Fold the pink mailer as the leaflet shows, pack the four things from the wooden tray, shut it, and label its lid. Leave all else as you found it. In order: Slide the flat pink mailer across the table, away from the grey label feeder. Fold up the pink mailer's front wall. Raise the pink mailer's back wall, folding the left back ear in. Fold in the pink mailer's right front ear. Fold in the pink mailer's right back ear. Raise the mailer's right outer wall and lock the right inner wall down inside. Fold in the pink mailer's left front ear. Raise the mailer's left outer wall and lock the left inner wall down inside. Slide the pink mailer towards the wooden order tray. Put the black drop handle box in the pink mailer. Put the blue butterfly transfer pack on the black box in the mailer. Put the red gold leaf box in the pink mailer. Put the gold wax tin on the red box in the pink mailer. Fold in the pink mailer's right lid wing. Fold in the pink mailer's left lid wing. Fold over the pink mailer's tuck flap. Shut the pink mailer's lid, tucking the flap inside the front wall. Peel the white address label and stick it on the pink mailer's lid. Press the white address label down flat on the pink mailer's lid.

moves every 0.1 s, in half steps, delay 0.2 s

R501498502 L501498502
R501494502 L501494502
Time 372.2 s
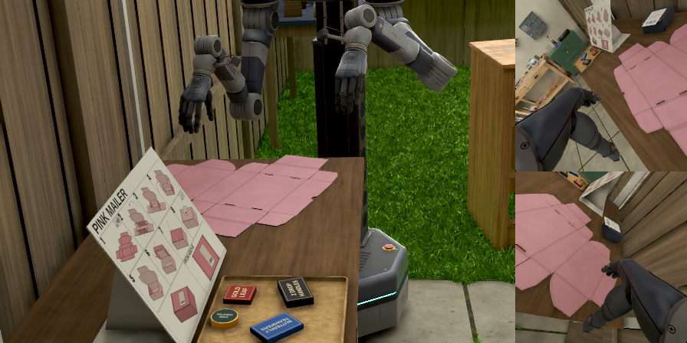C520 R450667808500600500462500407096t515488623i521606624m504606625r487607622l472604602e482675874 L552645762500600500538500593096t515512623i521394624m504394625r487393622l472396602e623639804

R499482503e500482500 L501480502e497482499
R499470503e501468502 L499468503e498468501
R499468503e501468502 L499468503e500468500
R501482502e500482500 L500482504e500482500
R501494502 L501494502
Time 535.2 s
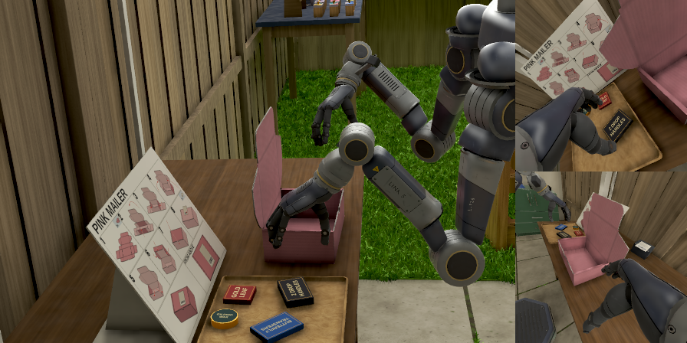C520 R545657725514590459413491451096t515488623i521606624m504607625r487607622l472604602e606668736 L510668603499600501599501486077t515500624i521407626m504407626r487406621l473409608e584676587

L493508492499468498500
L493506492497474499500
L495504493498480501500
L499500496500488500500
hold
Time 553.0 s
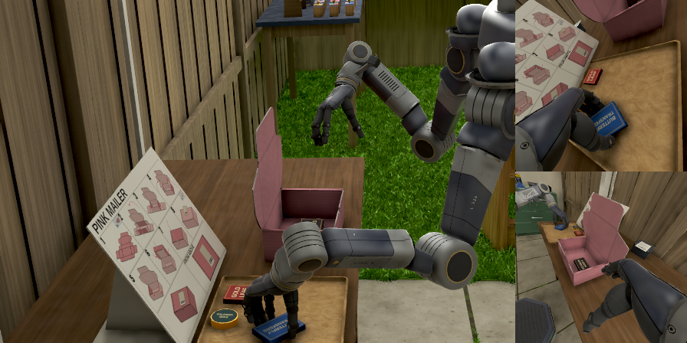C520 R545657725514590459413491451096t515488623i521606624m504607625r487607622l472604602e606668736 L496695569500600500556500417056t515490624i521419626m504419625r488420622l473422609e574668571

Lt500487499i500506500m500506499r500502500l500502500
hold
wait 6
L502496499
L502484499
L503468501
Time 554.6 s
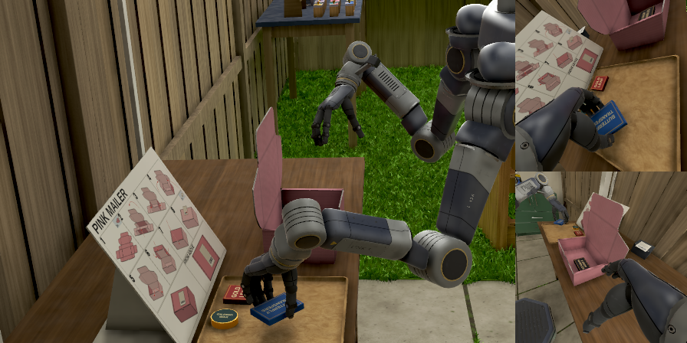C520 R545657725514590459413491451096t515488623i521606624m504607625r487607622l472604602e606668736 L496683570500600500556500417053t516487625i521419625m504420625r488421622l473423609e572666569

hold
hold
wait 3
L510468526500494500500
L520438552500486500500
L526438567500484500500
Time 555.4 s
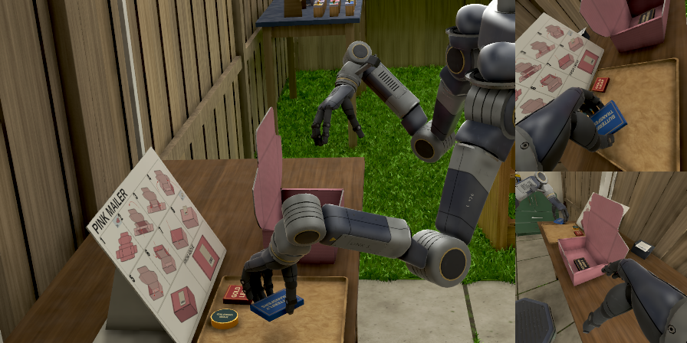C520 R545657725514590459413491451096t515488623i521606624m504607625r487607622l472604602e606668736 L496682570500600500557500418053t516487625i521419625m504420625r488421622l473423609e571666569

L529454574500484500500
L532472582500484500500
L532484588502482499500
L533488590502482499500
L533490590500484500500
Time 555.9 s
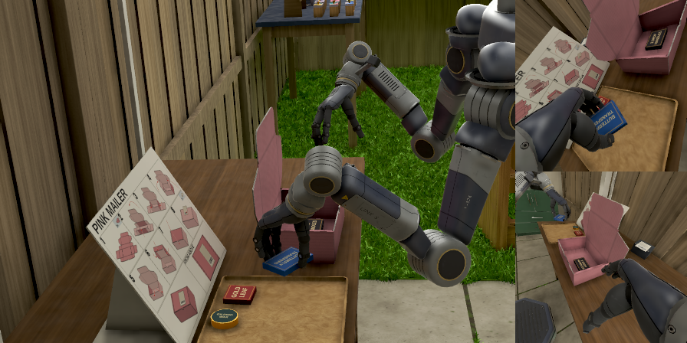C520 R545657725514590459413491451096t515488623i521606624m504607625r487607622l472604602e606668736 L504669590500600499569500427053t516487625i521419625m504420625r488421622l473423609e573669576

L533492590500484500500
L531492591502484499500
L526496593502482499500
L519500593502480499500
L515502593500480500500
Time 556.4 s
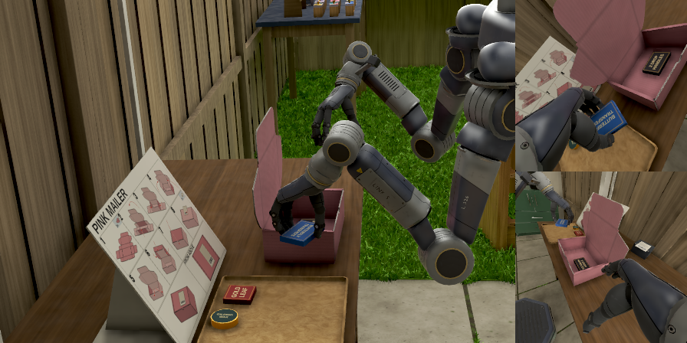C520 R545657725514590459413491451096t515488623i521606624m504607625r487607622l472604602e606668736 L512667616500600500580500439053t516487625i521419625m504420625r488421622l473423609e578674585

L511504594500480500500
L509506595501478502500
L509506595503478501500
L509506595502478499500
L509504595500478500500
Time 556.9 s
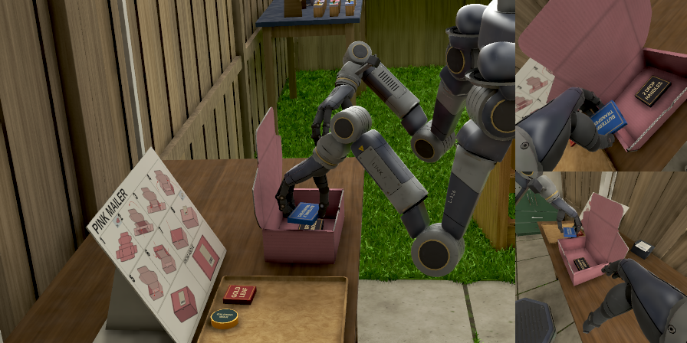C520 R545657725514590459413491451096t515488623i521606624m504607625r487607622l472604602e606668736 L515668642500600500590500456053t516487625i521419625m504420625r488421622l473423609e577674593

L509506593500478500500e462478541
L510510591502480499500
L508526576503482501500
L507544557501488502500
L507568534500494500500
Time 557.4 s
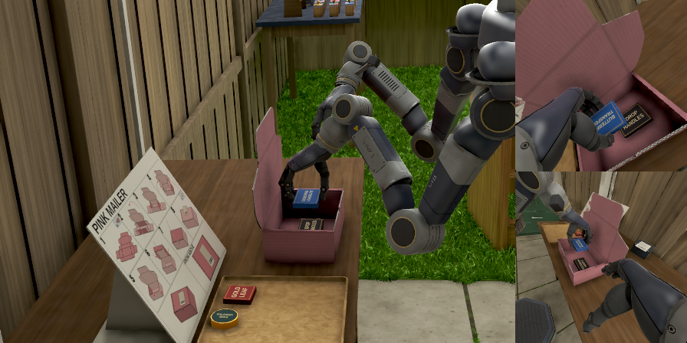C520 R545657725514590459413491451096t515488623i521606624m504607625r487607622l472604602e606668736 L517671668500600500597500475053t516487625i521419625m504420625r488421622l473423609e568669604

L505580517
L503562507
L503536501
L501524497
L501520497
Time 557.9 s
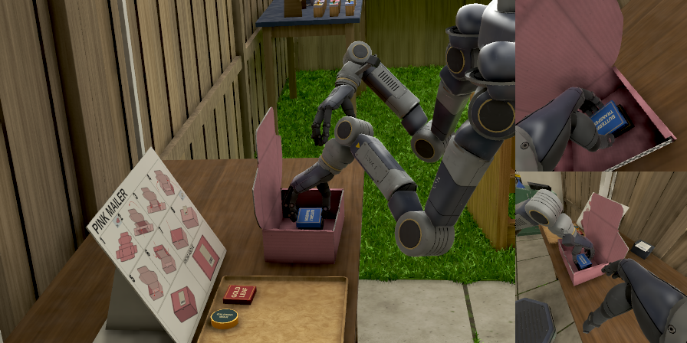C520 R545657725514590459413491451096t515488623i521606624m504607625r487607622l472604602e606668736 L518688675500600500598500479053t516487625i521419625m504420625r488421622l473423609e573671606

L501512497
hold
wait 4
L500498496
hold
hold
